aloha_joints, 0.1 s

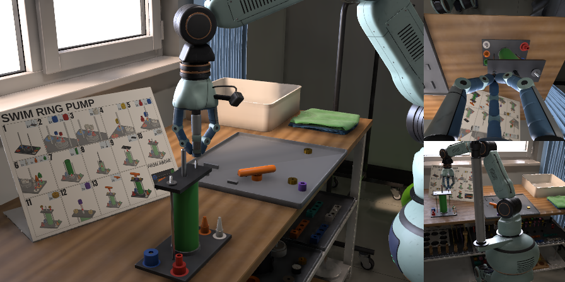R joints -30 19 82 -6 69 -20, 452 251 221, 0 0 -100, 63 78 0, 5, tips 0 -10 145, 10 5 146, -10 5 146. Torso joints 144. Base. Camera 119 1156 565, 30 -90 -32, -95 -31 0
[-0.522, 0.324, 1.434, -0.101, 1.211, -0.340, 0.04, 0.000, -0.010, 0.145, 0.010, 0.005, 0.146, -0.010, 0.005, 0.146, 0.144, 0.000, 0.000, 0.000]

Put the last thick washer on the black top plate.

[-0.521, 0.329, 1.442, -0.102, 1.195, -0.340, 0.00, 0.000, 0.000, 0.140, -0.004, -0.003, 0.136, 0.004, -0.003, 0.137, 0.144, 0.000, 0.000, 0.000]
